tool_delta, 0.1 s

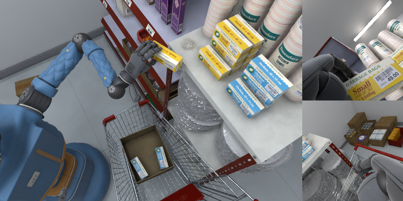R -188 624 -2, 23 48 85, 83 36 -42, 96, tips 17 -13 122, 29 106 123, 6 107 125, -18 107 121. L 6 707 539, 75 12 65, -8 99 -9, 48, tips 17 -10 124, 26 -74 125, 6 -75 124, -15 -75 121. Camera 1948, -2 90 43, 100 2 0

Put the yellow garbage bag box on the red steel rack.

R500500500500500500500 L500495502503499500485t501488500i499506499m500504499r500502500
